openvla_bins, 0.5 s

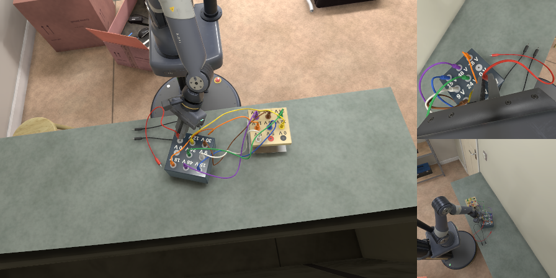R -94 -18 896, -31 69 65, -74 -61 29, 10. Base. Camera 968, -8 -36 -93

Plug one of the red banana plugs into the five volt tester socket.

127 133 144 126 127 129 0 128 128 128
